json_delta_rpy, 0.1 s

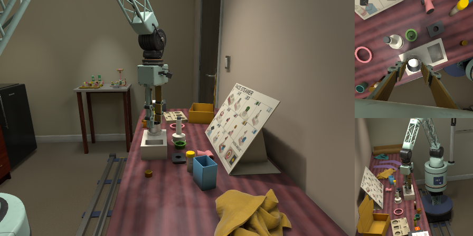R 566 -417 123, 0 0 -100, -86 51 0, 53. Base. Camera -388 -441 423, 95 -8 -29, -8 -100 0

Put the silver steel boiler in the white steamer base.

{"arm": {"position": {"x": 0.0, "y": 0.2, "z": -4.8}, "grip": 0.25}}
